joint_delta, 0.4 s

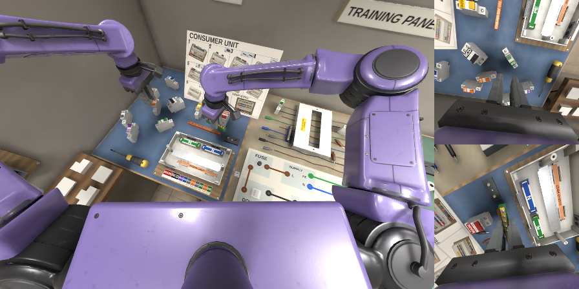R joints 109 17 71 100 -47 -89 47, 444 4 130, 0 0 -100, -83 56 0, 12. L joints 145 31 24 98 -23 -74 117, 520 262 186, 0 0 -100, -93 36 0, 19. Torso joints 770. Base. Head 0 64. Camera 113 0 615, 44 0 -90, -1 -100 0

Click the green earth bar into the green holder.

R448317528386482509462488 L501499500501499501501500 B500500500
